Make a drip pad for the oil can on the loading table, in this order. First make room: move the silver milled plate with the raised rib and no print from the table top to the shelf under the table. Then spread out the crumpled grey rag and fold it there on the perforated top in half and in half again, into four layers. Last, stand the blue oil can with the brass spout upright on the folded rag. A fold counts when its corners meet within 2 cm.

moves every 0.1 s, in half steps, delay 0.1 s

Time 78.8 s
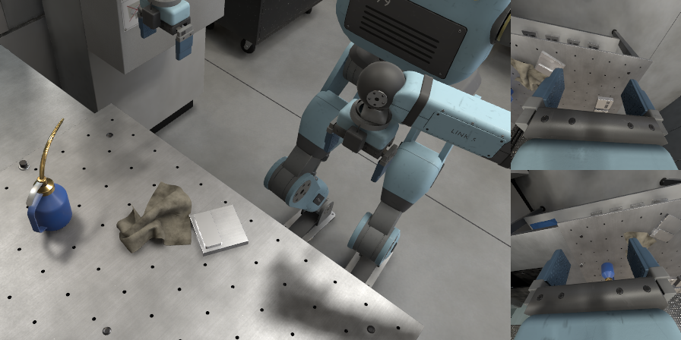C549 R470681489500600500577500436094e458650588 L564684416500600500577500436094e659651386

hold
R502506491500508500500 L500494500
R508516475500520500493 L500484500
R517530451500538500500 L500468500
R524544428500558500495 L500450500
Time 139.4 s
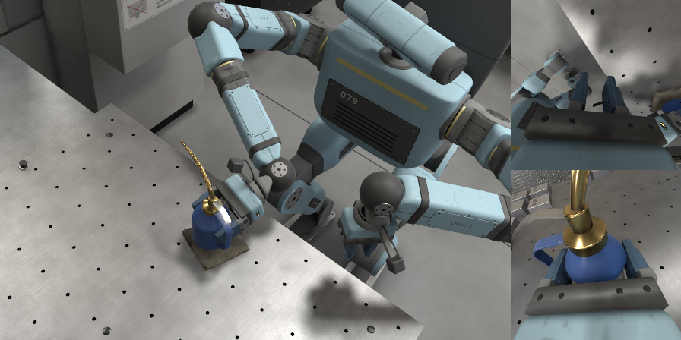C549 R497729407421526444442500582077e492686519 L573725394500600500401500486026e671696392

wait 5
R501500501
R501504501
R503508503
R503508503
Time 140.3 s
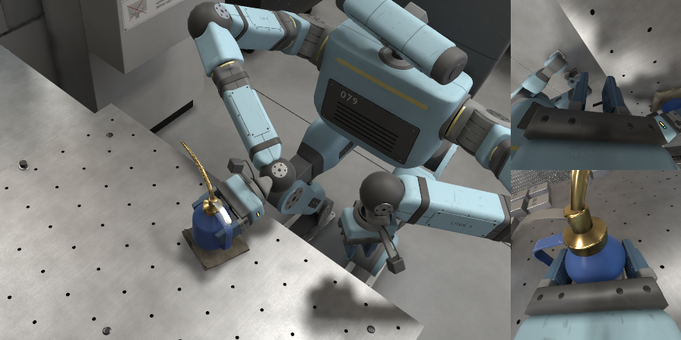C549 R497729407421526444442500582077e492686519 L573725394500600500401500486026e671696392

R503508503
R501508501
R500508500
R500508500
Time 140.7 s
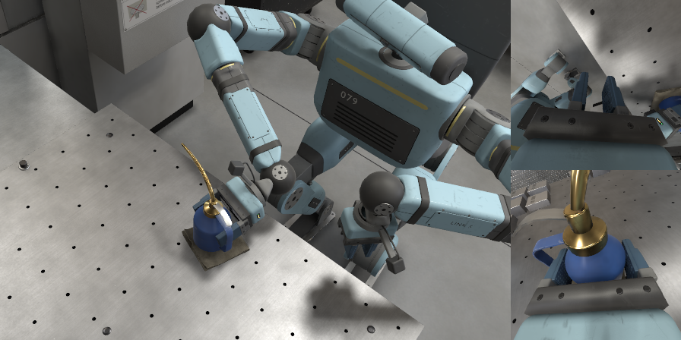C549 R497732407421526444442500582077e492687518 L573725394500600500401500486026e671696392

R500508500
R500510500
R500510500
R500498500
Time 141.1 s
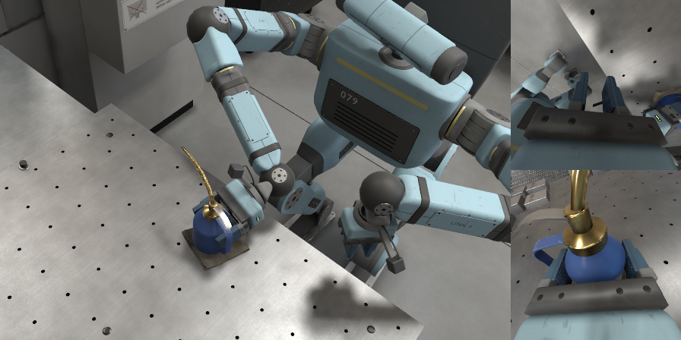C549 R497734407421526444442500582077e492688518 L573725394500600500401500486026e671696392

R500498500
hold
hold
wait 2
R500500500500500500514
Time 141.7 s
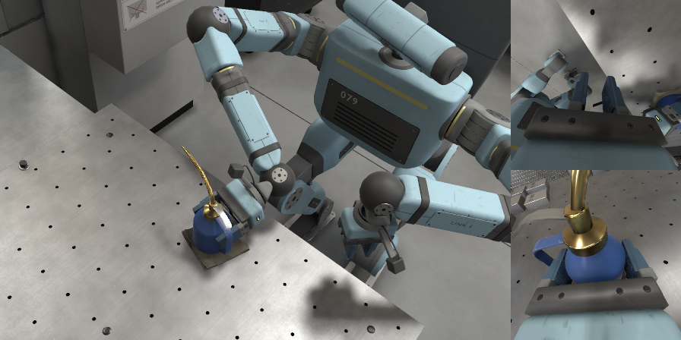C549 R497733407421526444442500582077e492688518 L573725394500600500401500486026e671696392

hold
hold
hold
hold
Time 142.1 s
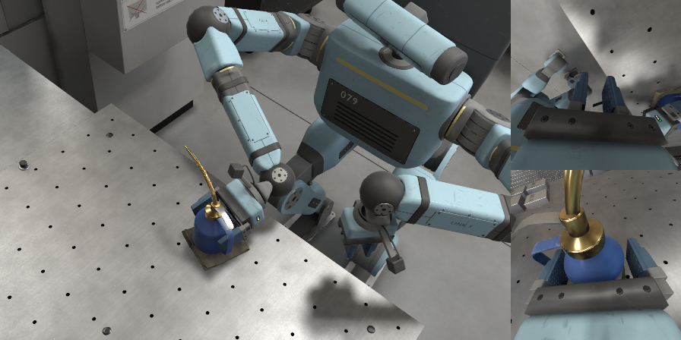C549 R497733407421526444442500582091e492688518 L573725394500600500401500486026e671696392

R507498507
R519494514
R535488523
R550484534
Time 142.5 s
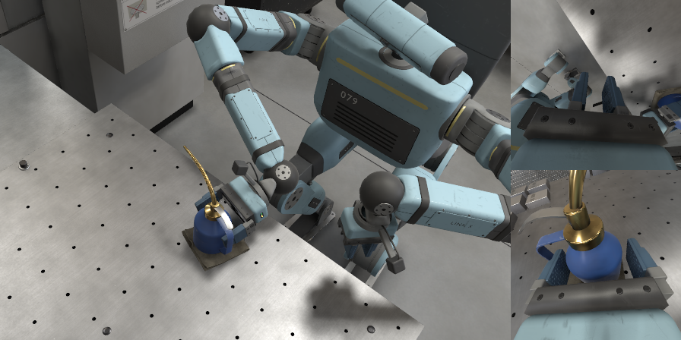C549 R500732410421526444442500582091e492687518 L573725394500600500401500486026e671696392

R557478545e509470514
R557472553e510464519
R545464561e500464530
R524460569e490464545
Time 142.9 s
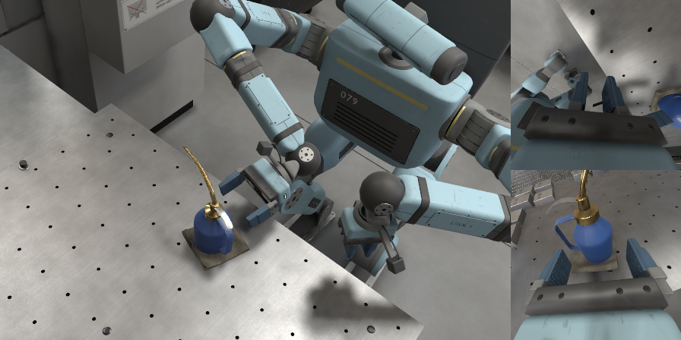C549 R512727420421526444442500581091e493681521 L573725394500600500401500486026e671696392

R504462568e483470552
R492472557e482480551
R489484533
R494494513
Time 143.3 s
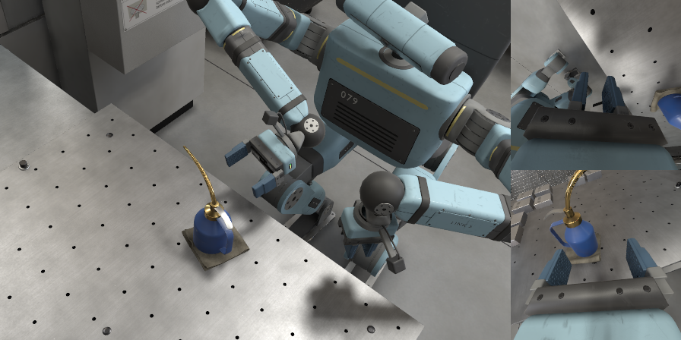C549 R513720434421526444442500581091e490675532 L573725394500600500401500486026e671696392

hold
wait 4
R500500497
hold
hold
